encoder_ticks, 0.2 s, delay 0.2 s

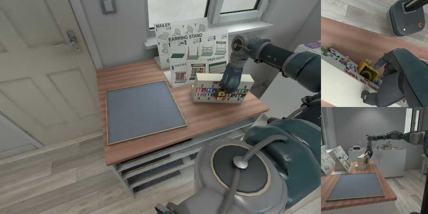R joints 79 116 -87 85 -86 82 22, 210 -706 974, 38 -49 -78, -48 62 -63, 34, tips 19 17 124, 15 88 126, 7 44 75, -10 40 66, -21 39 60. Torso joints 701. Base. Head -50 48. Camera 101 -68 1421, 43 -51 -74, -77 -64 0
2950,3364,1060,3019,1073,2983,2298,34,19,17,124,15,88,126,7,44,75,-10,40,66,-21,39,60,701,0,0,2048,1480,2591

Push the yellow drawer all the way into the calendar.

2948,3360,1063,3012,1077,2993,2295,49,15,4,125,15,91,125,7,43,74,-10,40,66,-21,39,59,701,0,0,2048,1480,2591
